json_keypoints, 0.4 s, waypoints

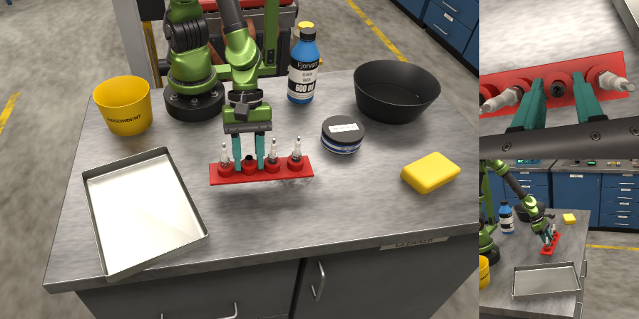R 323 99 70, 40 -2 -91, -4 -100 0, 36. Camera 839 13 609, -70 9 -71, 15 99 -2
{"arm": {"points": [274.6, 101.9, 180.0, 324.3, 127.1, 70.1, 321.8, 71.5, 70.4]}}

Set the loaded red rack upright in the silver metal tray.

{"arm": {"points": [323.9, 44.9, 203.2, 372.3, 31.9, 93.7, 363.2, 14.1, 93.6]}}
